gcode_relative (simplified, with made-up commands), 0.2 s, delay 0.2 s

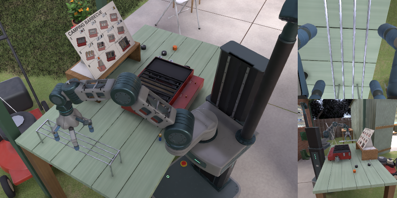R 520 -370 159, 0 1 -100, 92 -38 0, 138, tips 0 -78 157, 79 0 158, 0 78 158, -79 0 158. Base. Camera 731 434 1167, -44 -54 -72, -76 65 -1

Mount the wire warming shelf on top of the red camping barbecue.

G91 G1 X0.2 Y0.1 Z-14.4
